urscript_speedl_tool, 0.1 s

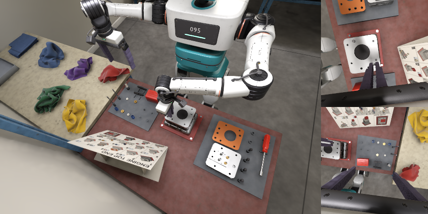R -272 508 536, 0 100 0, -88 0 48, 128. L -53 707 331, 1 100 0, -48 0 -88, 9. Base. Camera 866, -13 88 47, 99 15 0

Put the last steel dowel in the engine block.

speedl(in_tool([0.000, 0.000, 0.000, 0.00, 0.00, 0.00]), a=5) # right
rq_move(0) # right
speedl(in_tool([-0.057, 0.005, 0.057, 0.00, 0.00, 0.00]), a=5) # left
rq_move(255) # left
set_base([0.000, 0.000, 0.00])
